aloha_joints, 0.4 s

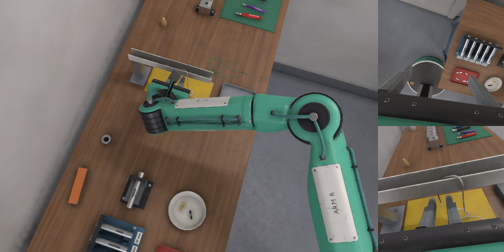R joints -54 111 29 83 50 -85 117, 529 -797 57, -9 -84 -53, -99 11 -1, 20. L joints 122 2 -97 67 122 -97 65, 586 -82 302, 0 0 -100, 0 -100 0, 110. Torso joints 504. Camera 435 -338 890, 3 -36 -93, -98 -20 4
[2.128, 0.035, -1.693, 1.164, 2.121, -1.701, 1.133, 1.00, -0.948, 1.942, 0.502, 1.440, 0.867, -1.475, 2.038, 0.18, 0.504]

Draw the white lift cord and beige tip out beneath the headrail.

[2.128, 0.035, -1.693, 1.164, 2.121, -1.702, 1.133, 1.00, -0.948, 1.941, 0.500, 1.431, 0.865, -1.466, 2.032, 0.18, 0.504]
